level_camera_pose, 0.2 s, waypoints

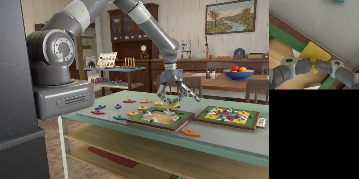R 187 283 1041, 5 100 1, 100 -5 -4, 4, tips 0 -16 158, 30 125 156, 0 11 160, -30 126 156. Base. Camera 357, -1 19 98, 100 4 0
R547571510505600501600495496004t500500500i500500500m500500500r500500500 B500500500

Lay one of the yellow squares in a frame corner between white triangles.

R549571500503600501600497496000t500506497i500502498m500492496
